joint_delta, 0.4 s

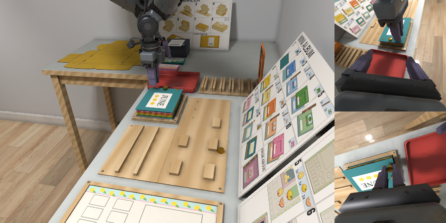R joints 44 18 -103 87 -58 -42 -163, 262 -47 69, 0 0 -100, 70 72 0, 17. L joints 16 29 -48 70 -59 9 143, 324 57 107, -14 -82 -55, -82 41 -40, 94. Torso joints 774. Base. Camera -50 -876 463, 34 79 -52, 90 -43 -5

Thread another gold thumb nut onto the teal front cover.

R514487464482529520504493 L500499500499500500500500 B500500500
